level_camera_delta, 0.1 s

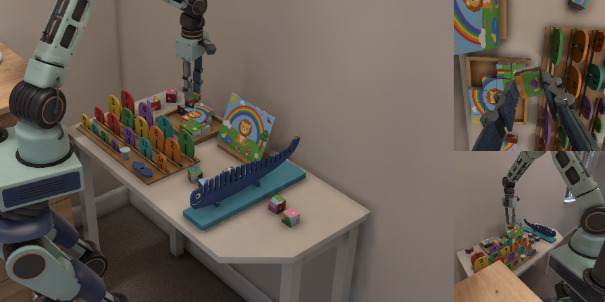R -90 1105 1999, 0 100 -1, -52 -1 -85, 35. Base. Camera 1312, 1 55 83, 100 -1 0

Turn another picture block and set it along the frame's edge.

R471541554500522500490
